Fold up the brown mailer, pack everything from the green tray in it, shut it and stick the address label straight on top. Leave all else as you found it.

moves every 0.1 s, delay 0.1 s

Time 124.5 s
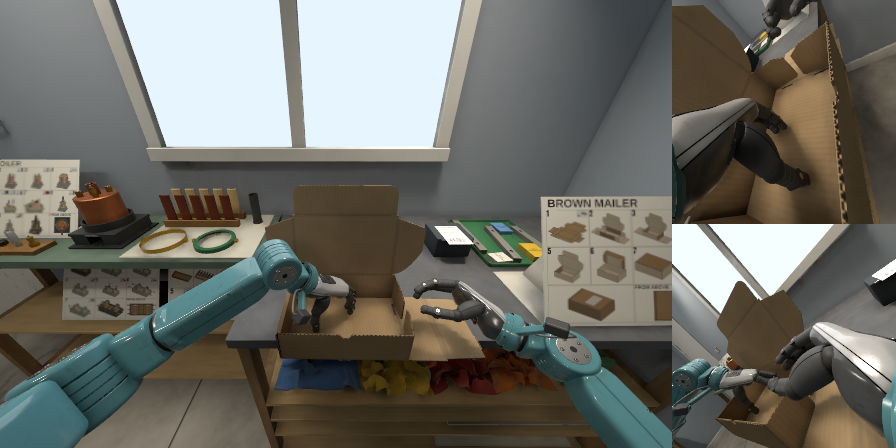C529 R547592331400505501501492600025t515527624i521567626m504567625e609606235 L496615342500600500418500443078t515499624i521408626m504404625e417584291 E500529

R536520464494509498500 Lm500507501
R532526464496508499500 Li500500499m500508501
R528531465498507499500
R523535468499505500500 Lt500499500m500509501
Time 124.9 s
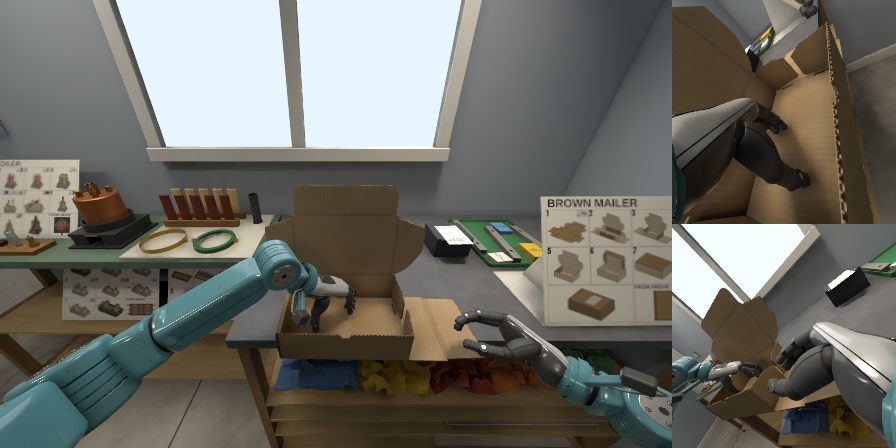C529 R561601316401508514514500599026t515526624i521567625m504567625e609604212 L496615342500600500418500443078t515500624i521408625m504405624e417584291 E500529

R516538477500503500500 Li500499500m500509502
R510539487500502500500e481511486 Lt500498500m500510502
R504538496e485511498
R501534505 Lt500497500i501498500m500511502
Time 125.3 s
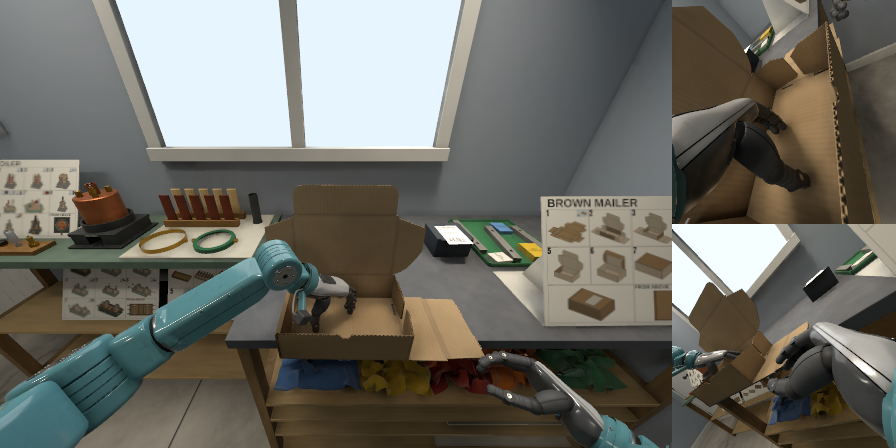C529 R568616308402509518519500598026t515526624i521567625m504567625e601608205 L496614342500600501418500443078t515500624i521409625m504405624e417584291 E500529

R500521518
R500507525 Lm501511502
R499496524 Lm501512502
R498487518499499500500 Lt500498501i500501500
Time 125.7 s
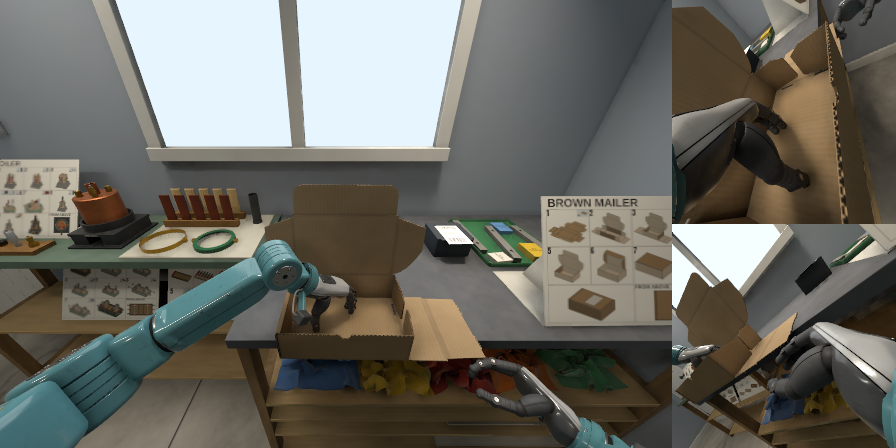C529 R568623315402508518518500598026t515526624i521567625m504567625e600611213 L496615342500600501418500443078t515499624i522407625m504406625e417583291 E500529

R497473511500496500500 Lm500512502
R496461508500493497500 Lt500498501
R492456508499492488500 Lm500513502
R486456510500490481500e546457524
